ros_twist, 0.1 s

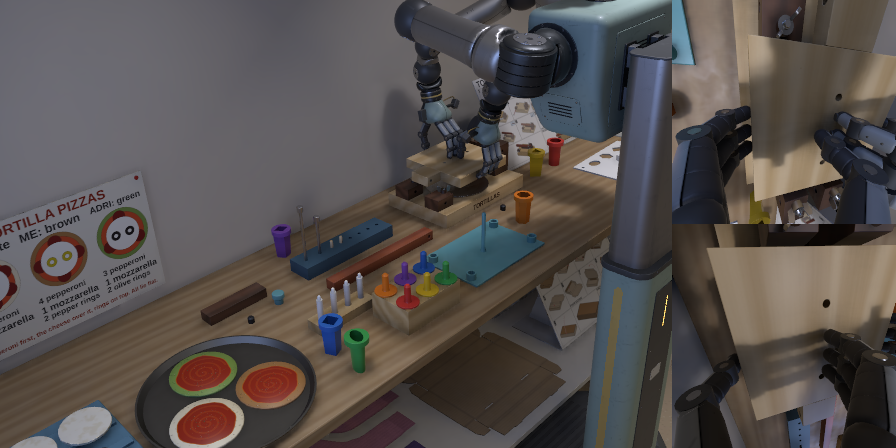R 542 -42 136, -21 1 -98, -98 1 21, 92, tips 0 -57 145, 23 53 146, 0 53 147, -23 53 147. L 422 -41 130, 32 1 -95, 95 -1 32, 71, tips 0 45 144, 23 -44 147, 0 -44 147, -23 -44 147. Base. Camera -747 1427 949, 68 -56 -47, -66 -74 -8

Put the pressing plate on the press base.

right_twist: {linear: {x: -0.001, y: 0.001, z: -0.045}, angular: {x: -0.01, y: -0.09, z: 0.03}}
right_gripper: {position: 0.077}
right_thumb: {thumb_x: 0.000, thumb_y: 0.000, thumb_z: 0.000}
right_index: {index_x: 0.000, index_y: 0.000, index_z: 0.000}
right_middle: {middle_x: 0.000, middle_y: 0.000, middle_z: 0.000}
right_ring: {ring_x: 0.000, ring_y: 0.000, ring_z: 0.000}
left_twist: {linear: {x: -0.005, y: -0.002, z: -0.046}, angular: {x: 0.02, y: -0.10, z: 0.03}}
left_gripper: {position: 0.055}
left_thumb: {thumb_x: 0.000, thumb_y: 0.000, thumb_z: 0.000}
left_index: {index_x: 0.000, index_y: 0.000, index_z: 0.000}
left_middle: {middle_x: 0.000, middle_y: 0.000, middle_z: 0.000}
left_ring: {ring_x: 0.000, ring_y: 0.000, ring_z: 0.000}
cmd_vel: {linear: {x: 0.000, y: 0.000}, angular: {z: 0.00}}
